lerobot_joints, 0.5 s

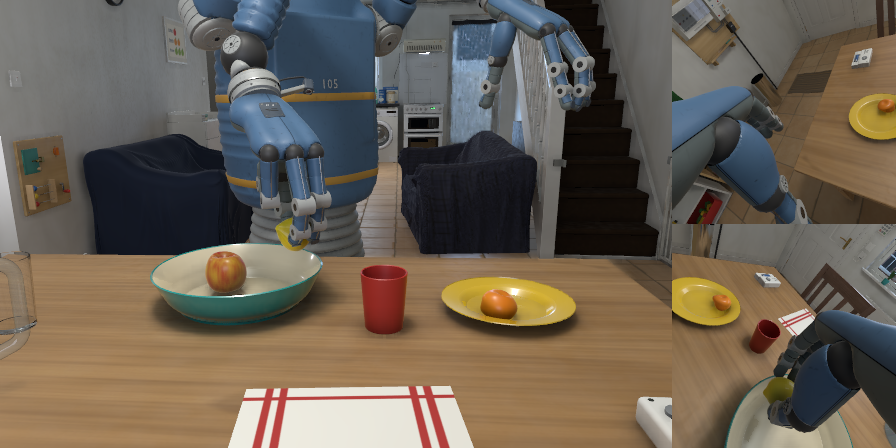R joints 127 -8 -29 124 -33 39 47, 605 -454 879, 3 0 -100, 97 -25 2, 45, tips 27 36 199, 42 106 200, 11 109 200, -19 69 90. L joints 141 6 35 106 92 35 -88, 700 48 1070, 0 0 -100, -100 0 0, 154, tips 26 17 196, 37 -167 198, 7 -168 200, -22 -169 194. Torso joints 280. Camera 1300 -939 1086, -75 62 -24, 64 77 -2
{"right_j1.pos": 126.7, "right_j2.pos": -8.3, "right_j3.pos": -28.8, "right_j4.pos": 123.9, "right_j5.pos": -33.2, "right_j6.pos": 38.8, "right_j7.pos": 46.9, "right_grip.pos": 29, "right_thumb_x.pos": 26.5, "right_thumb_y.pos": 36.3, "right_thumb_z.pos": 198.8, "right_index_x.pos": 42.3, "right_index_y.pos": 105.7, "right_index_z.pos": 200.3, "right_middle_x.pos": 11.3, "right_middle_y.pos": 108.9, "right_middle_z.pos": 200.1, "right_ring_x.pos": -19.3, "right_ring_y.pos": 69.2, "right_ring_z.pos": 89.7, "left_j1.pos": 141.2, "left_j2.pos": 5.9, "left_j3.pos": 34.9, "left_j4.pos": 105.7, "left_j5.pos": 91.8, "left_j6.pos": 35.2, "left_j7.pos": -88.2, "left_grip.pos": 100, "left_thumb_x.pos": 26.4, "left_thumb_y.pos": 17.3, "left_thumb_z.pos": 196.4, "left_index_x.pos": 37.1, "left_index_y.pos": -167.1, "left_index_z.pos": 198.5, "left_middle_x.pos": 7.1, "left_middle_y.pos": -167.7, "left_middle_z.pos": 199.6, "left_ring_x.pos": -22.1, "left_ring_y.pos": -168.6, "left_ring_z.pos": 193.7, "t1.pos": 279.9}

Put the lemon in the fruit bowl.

{"right_j1.pos": 116.6, "right_j2.pos": -5.3, "right_j3.pos": -30.8, "right_j4.pos": 123.5, "right_j5.pos": -28.6, "right_j6.pos": 46.8, "right_j7.pos": 42.8, "right_grip.pos": 20, "right_thumb_x.pos": 27.5, "right_thumb_y.pos": 51.3, "right_thumb_z.pos": 196.4, "right_index_x.pos": 41.3, "right_index_y.pos": 98.3, "right_index_z.pos": 198.7, "right_middle_x.pos": 10.9, "right_middle_y.pos": 101.6, "right_middle_z.pos": 198.6, "right_ring_x.pos": -19.3, "right_ring_y.pos": 69.3, "right_ring_z.pos": 89.7, "left_j1.pos": 141.2, "left_j2.pos": 5.9, "left_j3.pos": 34.9, "left_j4.pos": 105.8, "left_j5.pos": 91.8, "left_j6.pos": 35.2, "left_j7.pos": -88.3, "left_grip.pos": 100, "left_thumb_x.pos": 26.4, "left_thumb_y.pos": 17.3, "left_thumb_z.pos": 196.4, "left_index_x.pos": 37.1, "left_index_y.pos": -167.1, "left_index_z.pos": 198.5, "left_middle_x.pos": 7.1, "left_middle_y.pos": -167.7, "left_middle_z.pos": 199.6, "left_ring_x.pos": -22.1, "left_ring_y.pos": -168.6, "left_ring_z.pos": 193.7, "t1.pos": 279.6}
